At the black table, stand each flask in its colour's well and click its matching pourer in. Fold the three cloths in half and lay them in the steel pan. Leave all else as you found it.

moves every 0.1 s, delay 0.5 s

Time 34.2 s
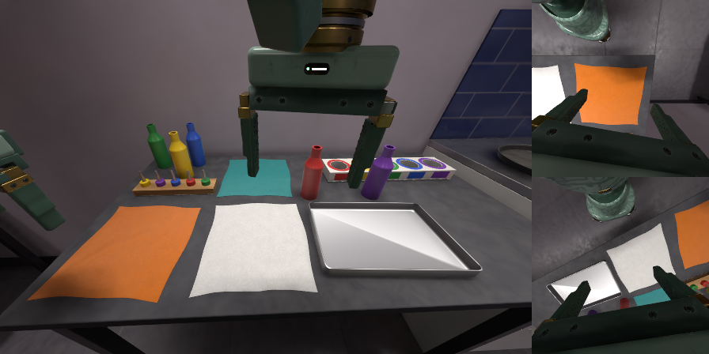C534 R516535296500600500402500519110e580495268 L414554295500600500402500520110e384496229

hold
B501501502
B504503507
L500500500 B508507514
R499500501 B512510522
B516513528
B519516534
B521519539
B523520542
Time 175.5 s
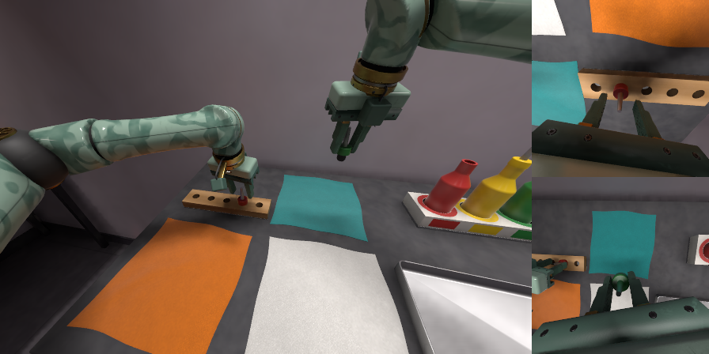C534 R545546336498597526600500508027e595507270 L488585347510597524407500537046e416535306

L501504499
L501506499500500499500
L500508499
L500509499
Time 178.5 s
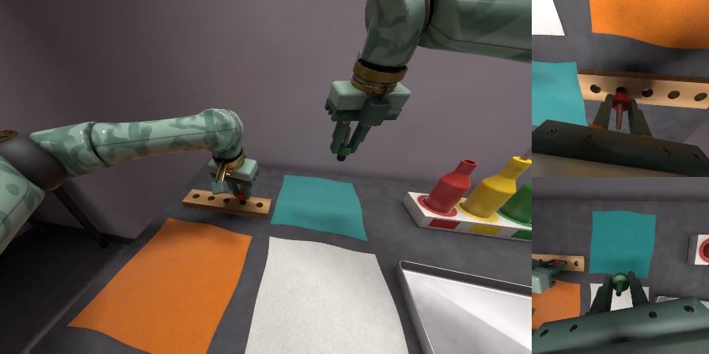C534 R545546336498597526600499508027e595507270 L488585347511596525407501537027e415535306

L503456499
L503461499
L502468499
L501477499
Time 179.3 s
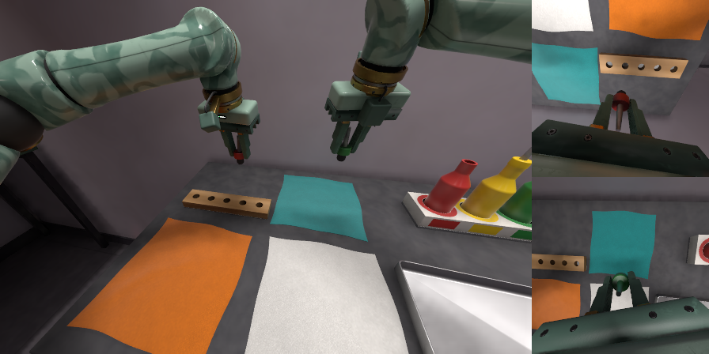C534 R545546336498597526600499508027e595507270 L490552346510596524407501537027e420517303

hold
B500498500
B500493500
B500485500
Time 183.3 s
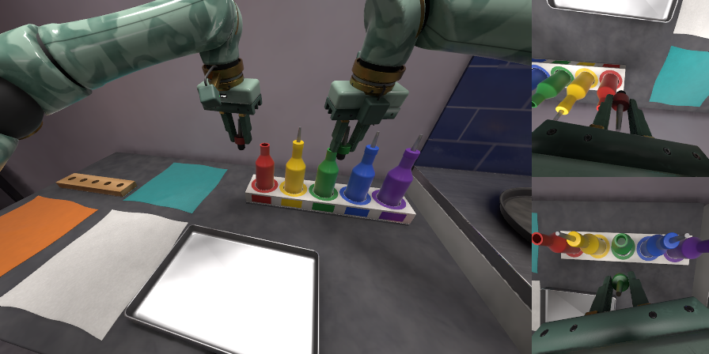C534 R546546338498597526600499508027e594507271 L491545349510596524407501537027e424513302

R502499511 L505498513
R501499508 L503498508
R501499505 L502499505
L501499502500500500500
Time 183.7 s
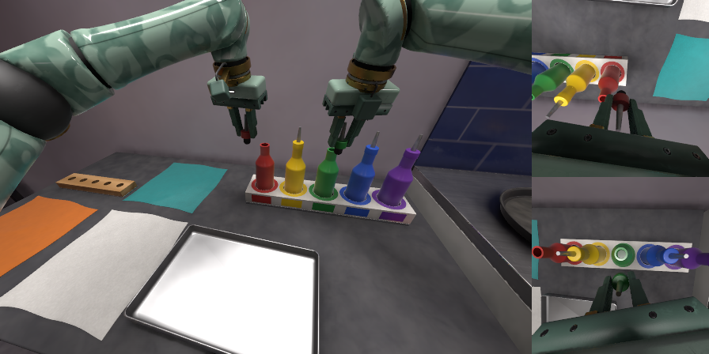C534 R547546344498597526600500508027e590508274 L494544355511597524408501539027e430514304

hold
hold
hold
R499499500 L501499499
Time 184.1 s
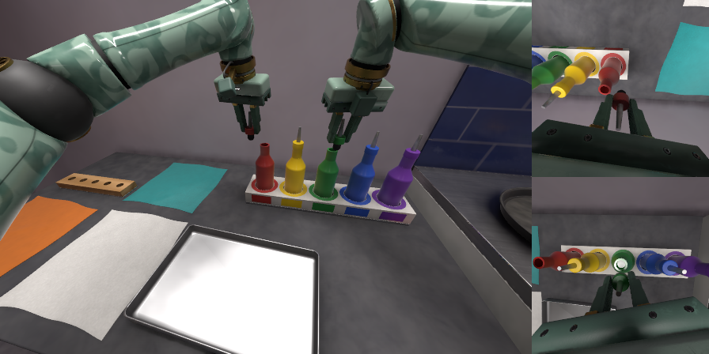C534 R548546350499597526600499507027e586509276 L496544362511596524408501540027e436515306

R500500501 L502500499
R500500502 L504500499
R500500503 L507500499
R500500505 L509501498
R501501506 L510501498
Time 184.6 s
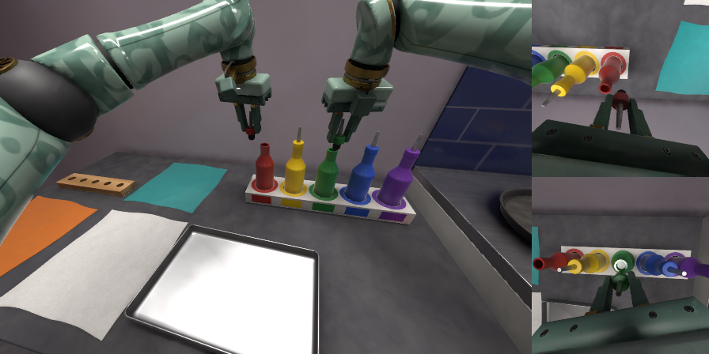C534 R548546350499597526600499507027e585509276 L496544362511596524408501540027e437515306

R501501506 L511501498
R501500506 L511501498
R500500505 L510502498
R499501504 L507502499
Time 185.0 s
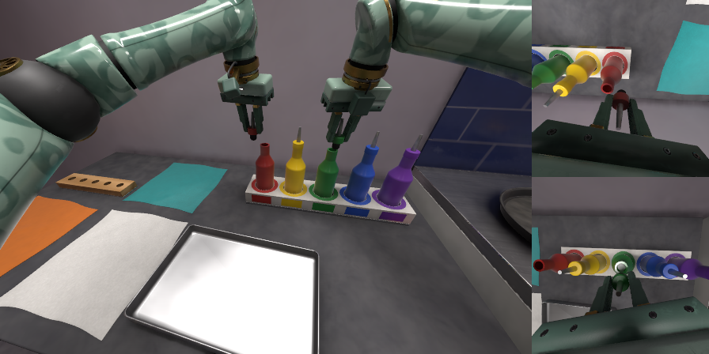C534 R548546351499597526600499507027e584510277 L498544362511597524408501540027e439515306

R500502503 L505502499
L503502499
R500501500
L500501499
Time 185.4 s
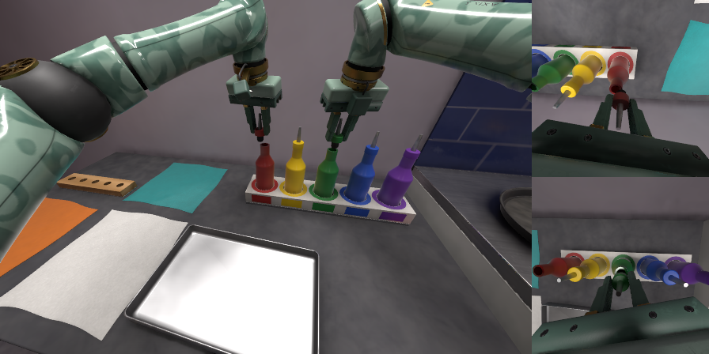C534 R548547354499597526600499507027e582511278 L502545362511597524408501540027e442515306

hold
hold
hold
hold
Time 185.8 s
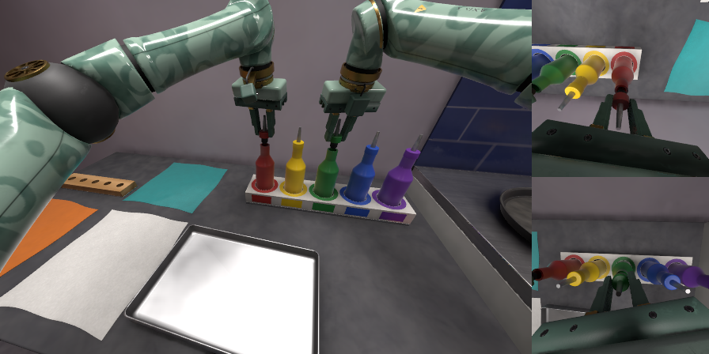C534 R548548356499597526600499507027e580511279 L505546362511597524408501540027e444516306

hold
L501499499
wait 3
R500500499
hold
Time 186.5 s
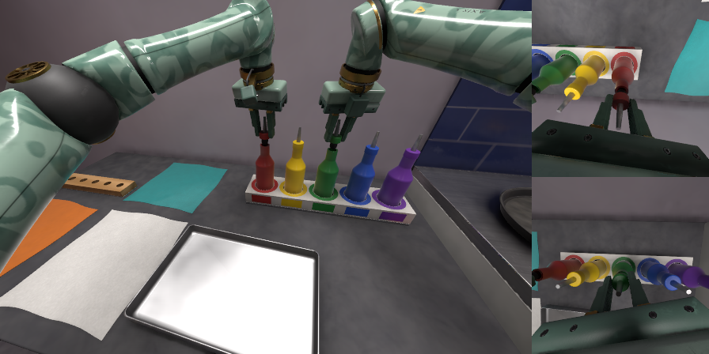C534 R548548356499597526600499507027e580512279 L505547362511597524408501540027e444516307

R500501499 L500501499
R500502499 L499503499
R500504499 L499504499
R499505500 L500504499
R499505500 L500504499500501501500
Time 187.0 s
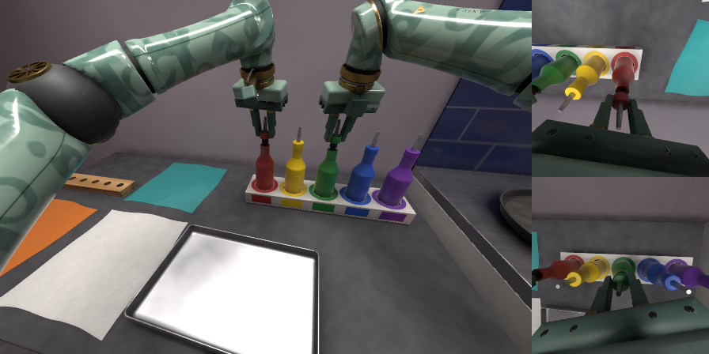C534 R548548356499597526600499507027e580512279 L505547362511597524408501540027e444516307

R500504499 L500505499
R500505499 L500506499
R500505499 L500505500
R500505500499500500500 L499505500
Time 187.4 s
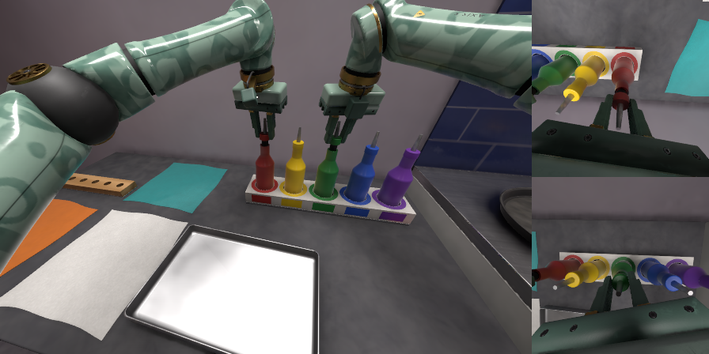C534 R548549356499597526600499507027e581512279 L505548362511596524408501540027e443517307

R500505500 L500504499
R500505500 L500504499
R500505500 L500505500
R500507501 L500507501499500500500
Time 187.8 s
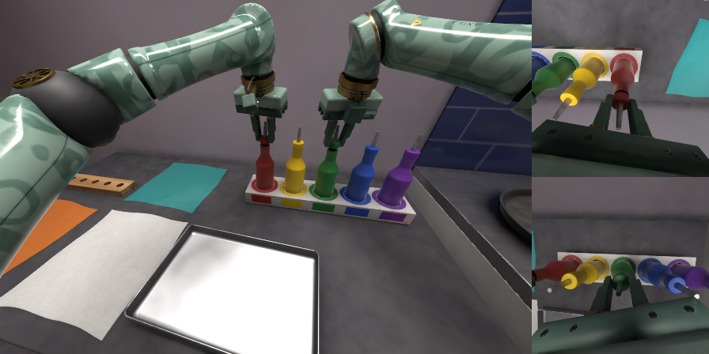C534 R548551356499597526600499507027e582513279 L505550361510597524409500540027e443518307

R500508501 L500508501
R500509501 L500509501
R500510502 L501510501
R500510502
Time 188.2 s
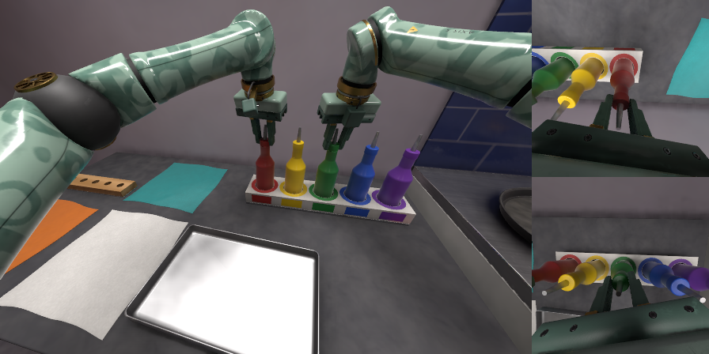C534 R548553356499597525600499507027e582514280 L505552362511596524408500540027e443519308

L501510501
hold
hold
R500511502 L500507500
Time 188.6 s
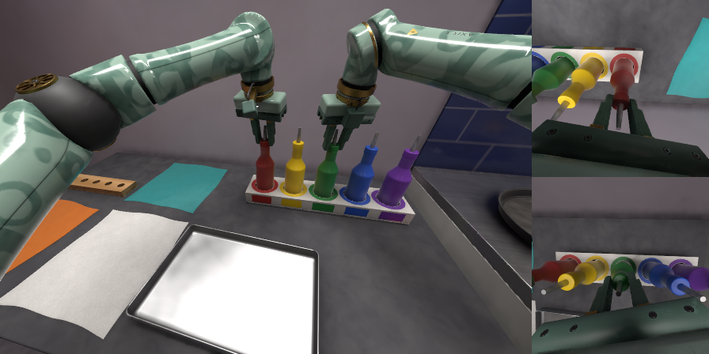C534 R548554356499597526600499507027e583515280 L505552362511596525408500540027e442519309

R500512503 L500504500
L500502500
R500513502 L500499500
hold
hold
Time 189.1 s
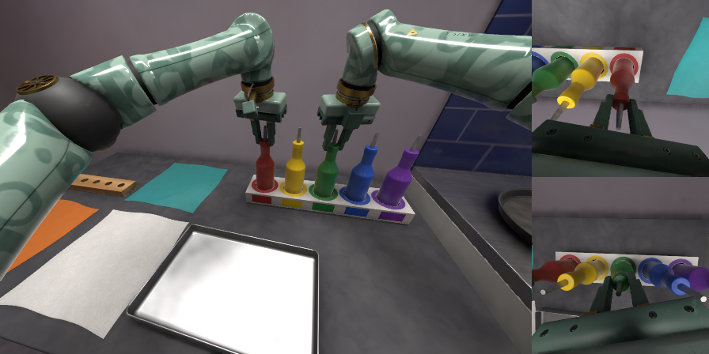C534 R548554356499597526600499507027e583515280 L505552362511596525408500540027e442520309

R500510502
R500506501 L500498501
R500503501
R500500500 L501497500
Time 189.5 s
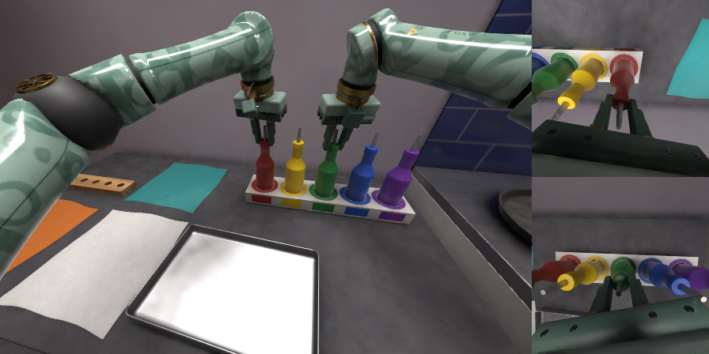C534 R548554356499597526600499507027e583515280 L505552362511596524408500540027e442519308

R500498499 L500496499
R500497499 L500496499
R500496499
R499495499 L500498499
L500498499
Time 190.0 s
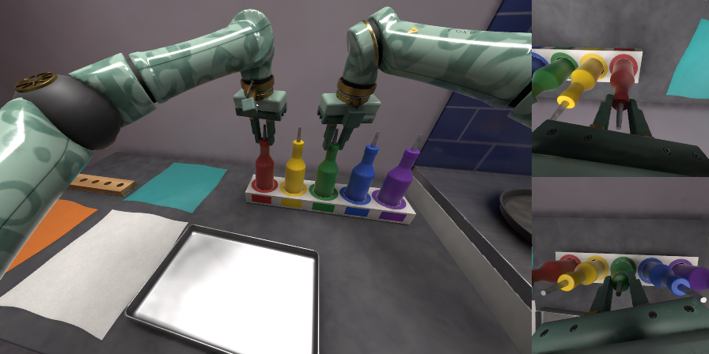C534 R548553356499597525600499507027e582514280 L505552362511597523408500540027e443519308

hold
hold
hold
R500500499 L500500499
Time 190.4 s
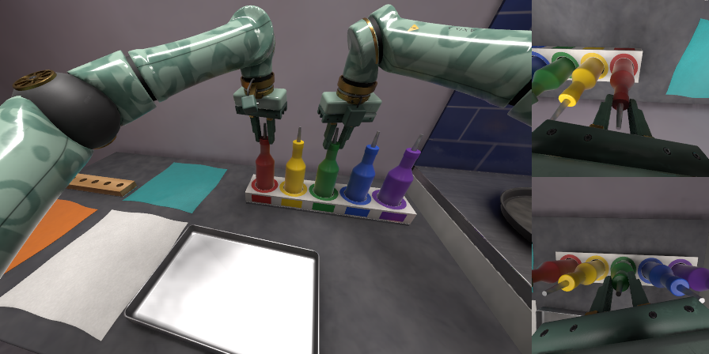C534 R548553356499597525600499507027e582514279 L505551361511597523408500540027e443518307

R500501499 L499501499
R500502499 L499502498
R500502499 L500502498
hold
L500499499
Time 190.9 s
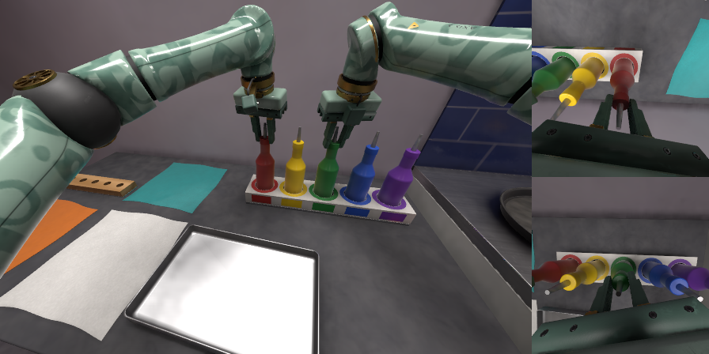C534 R548552356499597525600499507027e582513279 L505551362511597523408500540027e443518307

hold
hold
hold
R500499499500500500519 L500499499500500500519
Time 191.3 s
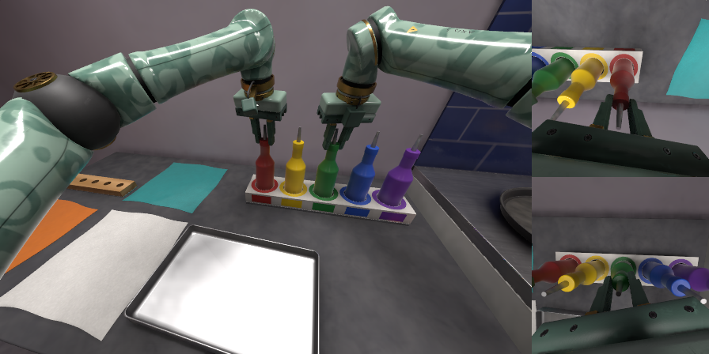C534 R548553356499597525600499507027e582514279 L505552361511597523408500540027e443519307

hold
hold
hold
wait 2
R500499496 L499499497
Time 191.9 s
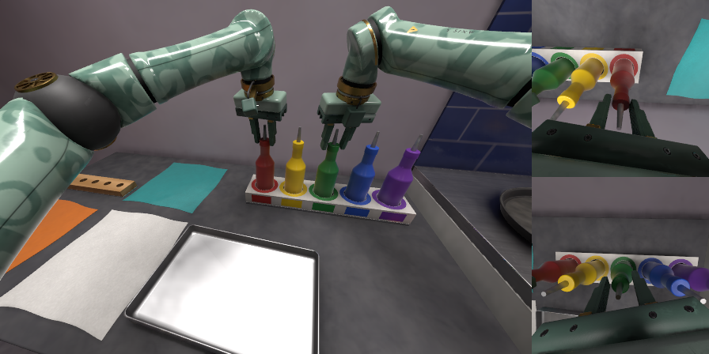C534 R548553356499597525600499507046e582514279 L505552361511597523408500540045e443519308

R500498492 L497498493
R501497487 L495497488
R501496482 L493496484
R501495477 L491496480
R501495475500502500500 L489496477500502500500
R499497476499505500500 L488498478499505501500
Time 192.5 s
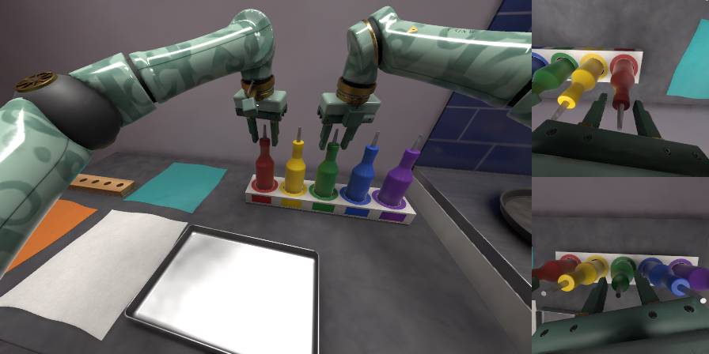C534 R548553355499597525600499507046e583514279 L505552361511597523408500540046e442519307

R495499478499508500500 L486501481498507501500
R492502483498512501500 L484505485497511502500
R490504486497515501500 L482508487497514502500
R489506488497517501500 L482510490497516502500
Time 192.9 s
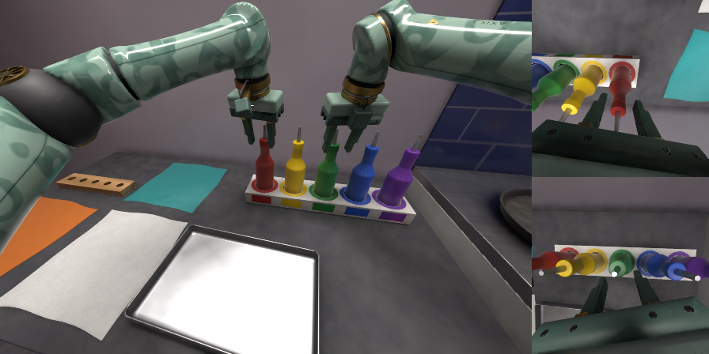C534 R548552348499597525600499507046e589512276 L502551355511597524408500540046e436517306

R488506489497518501500 L482511491497517503500
R488506489497518501500 L482511491497518503500
R488506489497518501500 L481511491497518503500
R487506489497518501500 L481511491496517503500
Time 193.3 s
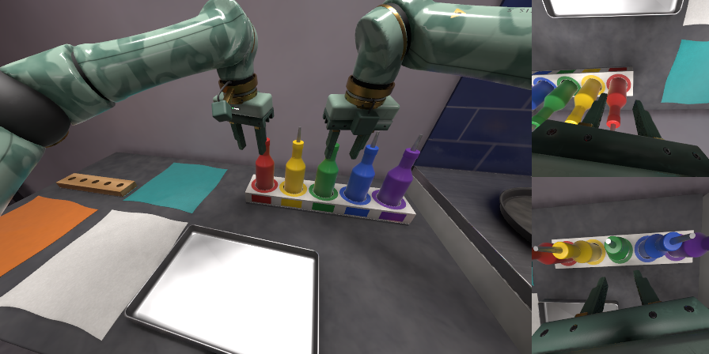C534 R547552340501597525600500495046e594510273 L496551347512597521413499550046e427517305

R487507489497518501500 L481511492497517503497
R487507489498518501500 L481513493497518503500
R487506490498518501500 L481514494498518503500
R486507491498518501500 L482515496498517503500
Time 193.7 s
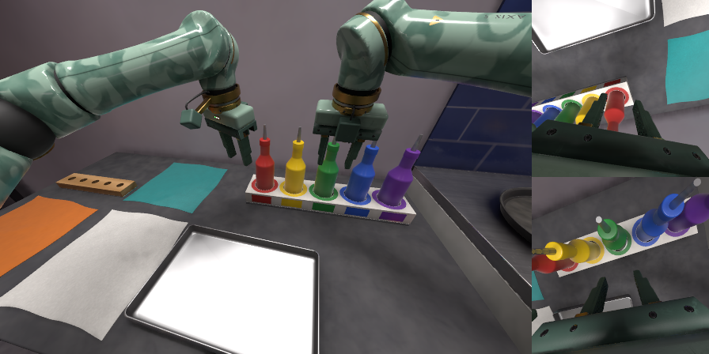C534 R542554335505598520595501470046e590510274 L488556343513598515429499570046e419522304

R485509493497518502497 L482516498499517503500
R484511496498518502500 L482517499499518504500
R483512498499518502500 L482517499499518504500
R482513500499518502500 L482517499499517503500
